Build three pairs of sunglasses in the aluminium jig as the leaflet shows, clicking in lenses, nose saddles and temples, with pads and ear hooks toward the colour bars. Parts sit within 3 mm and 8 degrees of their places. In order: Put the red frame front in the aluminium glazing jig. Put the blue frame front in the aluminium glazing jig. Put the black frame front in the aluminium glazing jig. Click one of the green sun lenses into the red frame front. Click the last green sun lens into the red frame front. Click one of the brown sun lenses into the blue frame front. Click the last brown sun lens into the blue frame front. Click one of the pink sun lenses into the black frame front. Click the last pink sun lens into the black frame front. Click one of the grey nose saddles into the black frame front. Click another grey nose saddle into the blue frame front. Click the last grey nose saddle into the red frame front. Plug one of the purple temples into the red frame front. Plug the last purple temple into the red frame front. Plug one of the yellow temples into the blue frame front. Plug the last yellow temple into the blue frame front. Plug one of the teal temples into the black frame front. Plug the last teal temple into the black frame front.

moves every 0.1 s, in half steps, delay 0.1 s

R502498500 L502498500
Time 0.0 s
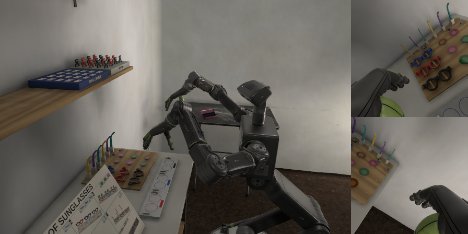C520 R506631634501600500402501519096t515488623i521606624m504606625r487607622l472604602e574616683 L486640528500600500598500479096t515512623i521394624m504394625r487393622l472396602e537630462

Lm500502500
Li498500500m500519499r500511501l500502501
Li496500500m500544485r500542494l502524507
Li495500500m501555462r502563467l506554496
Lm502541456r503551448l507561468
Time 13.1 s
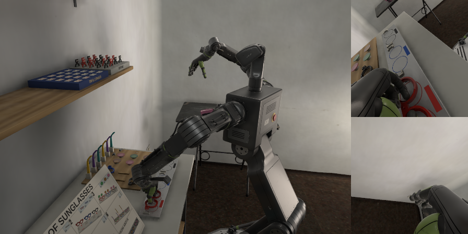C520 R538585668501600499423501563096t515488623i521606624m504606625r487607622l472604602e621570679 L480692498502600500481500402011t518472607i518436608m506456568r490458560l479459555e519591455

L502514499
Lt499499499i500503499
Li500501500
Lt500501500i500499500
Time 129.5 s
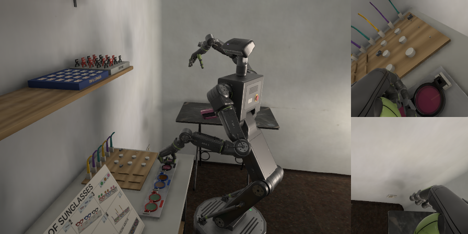C520 R543585755500600499423501564096t515488623i521606624m504606625r487607622l472604602e626570766 L494694580500600501598500482007t517469606i518437608m506457569r490459562l479460556e590660564

hold
Lt500499500
Lt500501500i500499500
Lt500504501i500497500
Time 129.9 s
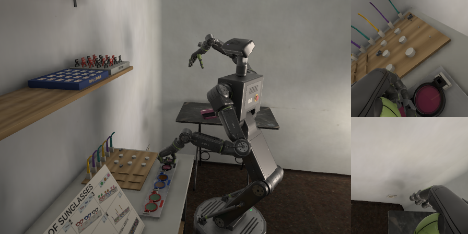C520 R543585755501600499423501564096t515488623i521606624m504606625r487607622l472604602e626570766 L493694580500600501598500482007t517469606i518437608m506457569r490459562l479460556e590660564

Lt499506500i499495500
hold
Lm500500502r500500502l500500501
Lt500501500i500499500m500500503l500500502
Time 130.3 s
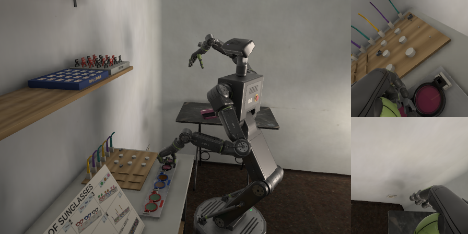C520 R543585755501600499423501564096t515488623i521606624m504606625r487607622l472604602e626570766 L493694580500600501598500482015t516474607i517432608m506457569r490459562l479460556e590660564

L500496500i500499500m500500504l500501502
L500482500r500500502l500500502
L501468498497500501500t501494500i501506500m500500502r500501502l500501502
L501462498497498501500t501493500i500503500
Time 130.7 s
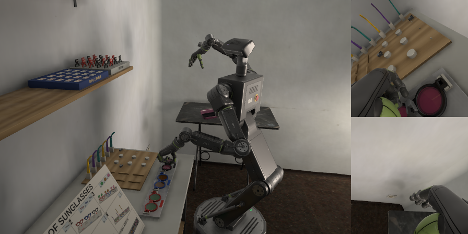C520 R543585755501600499423501564096t515488623i521606624m504606625r487607622l472604602e626570766 L493692580500600501598500482016t517475607i517431608m506457574r490459565l478461559e589660563

L501466498497496501500t501497499i501503499m500500499l501500500
L501478498t500493500i500505500m500499500l501500500
Lt500494500
Lt500496500m500500501
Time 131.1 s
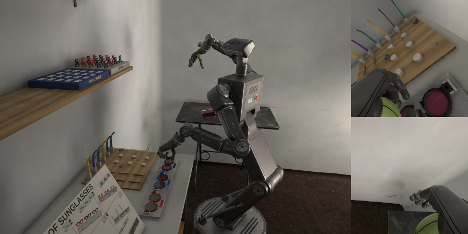C520 R543585755501600499423501564096t515488623i521606624m504606625r487607622l472604602e626570766 L493686579499600499599500483006t517467607i518437608m506456574r490460566l479461559e588659561

Lt500501500i501505500
Lt500501500
Lt500499500
L500502500t500500499i500502499
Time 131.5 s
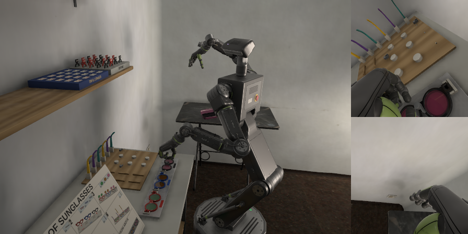C520 R543585755501600499423501564096t515488623i521606624m504606625r487607622l472604602e626570766 L493686579500600500599500483001t517465607i519443608m506456574r490460566l479461560e588659561

L500516500t500498500i499500500
L500530500t500497498i500504498m500500499r500499499l500500499
L502522501499500502500t500499500i500499500m499500500r500500501l500499500
Lr500500501l500500501
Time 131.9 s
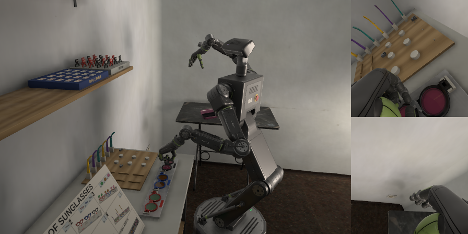C520 R543585755501600499423501564096t515488623i521606624m504606625r487607622l472604602e626570766 L493691579500600499599500483000t517463605i519445607m506457574r490460565l479461559e589659562

Lm500500501l500500501
L500498500t500497501i500504501
Lt500496500
Lt500496500i500505500
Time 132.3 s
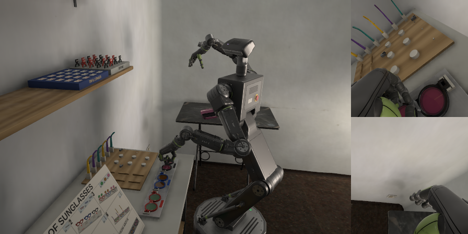C520 R543585755501600499423501564096t515488623i521606624m504606625r487607622l472604602e626570766 L493691579499600499599501483000t517462606i519445608m506457575r490460566l479461560e590660563

Lt500496500i501503499
L500500500t501499499i501503498r500500499
L500506500t501491494i502511493m500500498r500500498l500500498
L500514500t501494496i501508495m500500497r500500497l501500497
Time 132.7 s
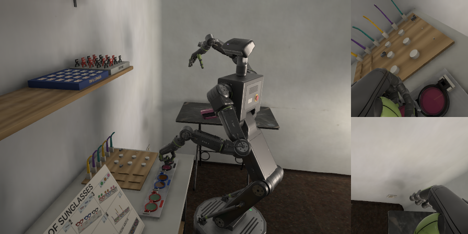C520 R543585755501600499423501564096t515488623i521606624m504606625r487607622l472604602e626570766 L493691579499600499599501483000t518459606i519448608m506457574r490460566l479461560e590660563

L502518501t500499499i500502499m500500497r500500497
L503522499t501495498i501505498m500500497r500500497l501500497
L504530498t503485491i503513492m500500497r500500497
L504534498t504477484i505521485m500500497r500500497l500500498e507496500
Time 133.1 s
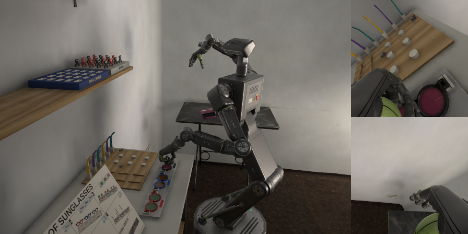C520 R543585755500600499423501564096t515488623i521606624m504606625r487607622l472604602e626570766 L493692579497600499599503483000t518460604i520449605m506457571r491460562l479461556e590660564

L503534499t504476483i504521484m500500497r500500497l500500498e506494497
L504534498m500500497l500500498
Lm500500497r499499498l500499498
Lm500500497r499499498l500499498
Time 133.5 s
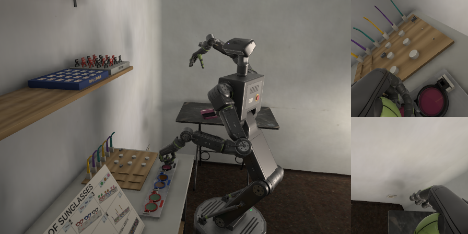C520 R544585755500600499423501564096t515488623i521606624m504606625r487607622l472604602e625570766 L493692579496600499598504483000t518459604i520449605m506456567r491460559l479461554e590659563

L504532498t504477484
L504518498t503482489i503515490m500500501r500500501l500500501
L504500498t501495498i500503499m500500506r500500504l501501504
L503482499t500505502i499494502m500500509r500500508l500501503
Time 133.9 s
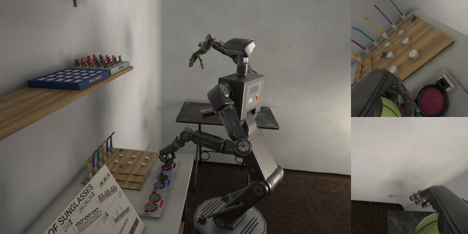C520 R543585755500600499423501564096t515488623i521606624m504606625r487607622l472604602e625570766 L493692579498600499599502483000t518459605i520449606m506457565r490460558l478460553e590659562

L496466502501498498500t500508502i498491502r500500506l500501506
L475462516502488501500t500514502i498483502m500500504r500500504
L454472531502476501500t499513502l500500503
L437484542503464502500i499492500
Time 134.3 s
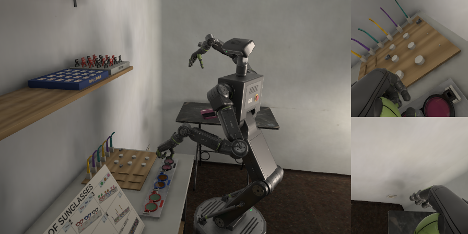C520 R543585755500600500423501564096t515488623i521606624m504606625r487607622l472604602e626570766 L489686582498600500599502490008t517469607i518436608m507457574r490460566l478461559e586659561

L429492544503454502500t500504499
L429496544505450503500t500501499l501500500
L435498541505450503500
L439498539505450503500
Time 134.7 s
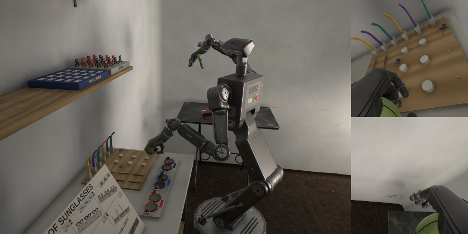C520 R542585755501600499423501564096t515488623i521606624m504606625r487607622l472604602e626570766 L474685591496600504597503524016t517475606i517431608m507457574r490460566l479461560e566670572

L441498538505450503500
L441500538503450502500
L441500538502450504500
L441500538504450505500
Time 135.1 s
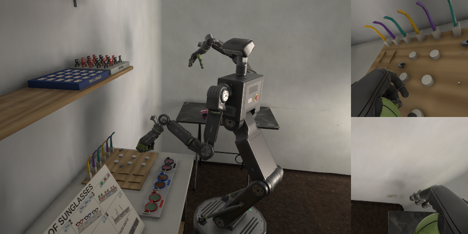C520 R542585755501600499423501564096t515488623i521606624m504606625r487607622l472604602e626570766 L460685600493600505580502559016t517475606i517431608m507457574r490460566l479461559e548675589

L440500537505450503500
L436500539503450502500
L434500543503450502500
L429500547504452505500e422458573
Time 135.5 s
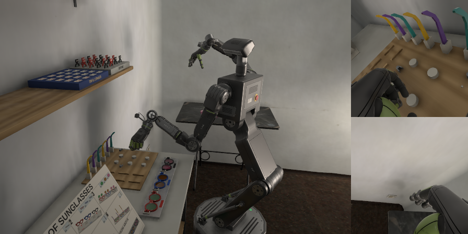C520 R542585755501600499423501564096t515488623i521606624m504606625r487607622l472604602e626570766 L445686609490599505552501585016t517475606i517431608m507457574r490460566l479461559e532673607

L424500549504454505500
L430502543503466502500
L441502538502480501500
L460502526501490503500
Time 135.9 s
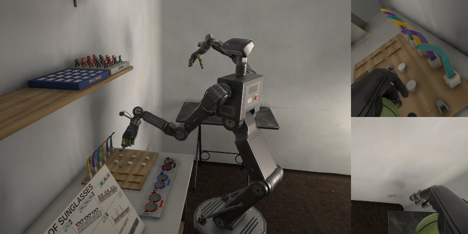C520 R542585755501600499423501564096t515488623i521606624m504606625r487607622l472604602e626570766 L429687620487599504525499597016t517475606i517431608m507457574r490460566l479461559e515662622

L475502516
L489500507
L499498502500500500500
hold
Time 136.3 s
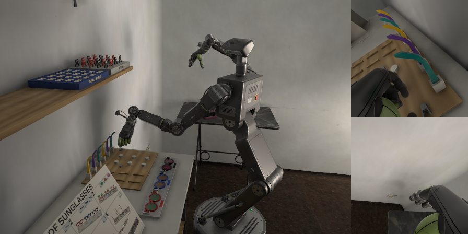C520 R542585755501600499423501564096t515488623i521606624m504606625r487607622l472604602e626570766 L424687623486599504522500598016t517475606i517431608m507457574r490460566l479461559e509656626

hold
hold
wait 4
L491516504500502500500
L482536508
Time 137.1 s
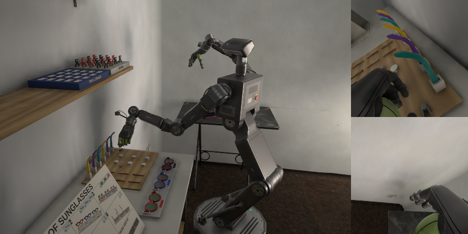C520 R542585755501600499423501564096t515488623i521606624m504606625r487607622l472604602e626570766 L424688623486599503522500598016t517475606i517431608m507457574r490460566l479461559e509656626

L483542506498502499500
L489540503
L497522501
hold
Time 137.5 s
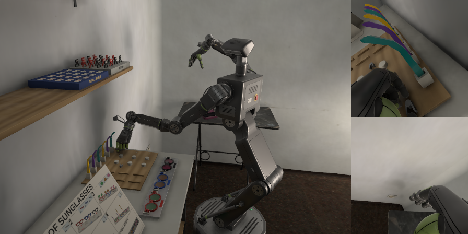C520 R542585755501600499423501564096t515488623i521606624m504606625r487607622l472604602e626570766 L420697624487599503523500597016t517475606i517431608m507457574r490460566l479461559e507654627

hold
L503498499
Lt501495500i501505500
hold
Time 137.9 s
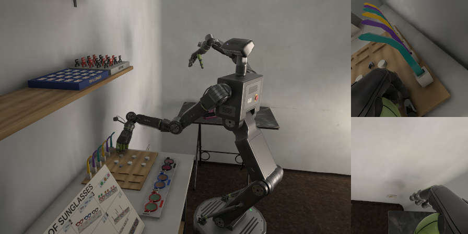C520 R543585755501600499423501564096t515488623i521606624m504606625r487607622l472604602e626570766 L420698624487599503523500597016t517475606i517431608m507457574r490460566l479461559e507654627

Li501505500
Li500503500
hold
Lt500502499i500501499
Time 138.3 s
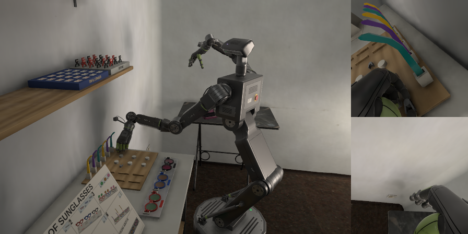C520 R542585755501600499423501564096t515488623i521606624m504606625r487607622l472604602e626570766 L420697625487599503523500597009t518471607i518437608m507457574r490460566l479461559e507654627

Lt499501499i500502499m500500498r500500498l500500498
Lt500499499i501503499m500500497
Lr500500497l500500498
Li500502500m500500498r500499498l500499498
